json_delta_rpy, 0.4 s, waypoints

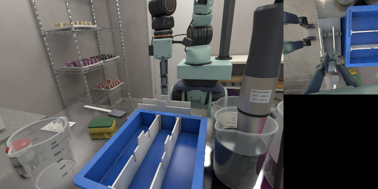R 408 -90 136, 0 -1 -100, 98 20 0, 15. Base. Camera 931 62 334, -84 -40 -37, -40 91 -9

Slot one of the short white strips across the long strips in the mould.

{"arm": {"position": {"x": -38.6, "y": -10.9, "z": -0.3}, "rotation": {"roll": 0.2, "pitch": 0.3, "yaw": -10.8}}, "base": {"forward": -0.5, "left": 0.3, "turn_left": 0.0}}
